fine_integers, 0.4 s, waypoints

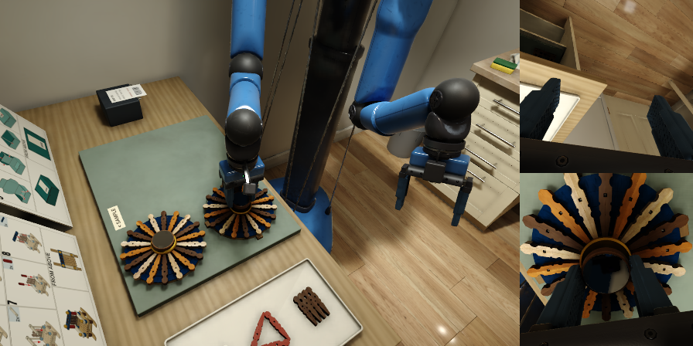R 465 87 69, 0 0 -100, 87 -50 0, 49. L 325 461 201, 29 29 -91, -4 96 29, 94. Base. Camera 873 402 693, -59 -38 -72, -61 79 8
46478,8706,6932,-27133,-15766,3,4889,32522,46063,20098,18,28165,4230,9400,0,0,0

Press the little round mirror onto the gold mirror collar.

46496,8722,6271,-27137,-15767,-26,3919,32528,46064,20094,19,28166,4230,9400,-12,-5,0
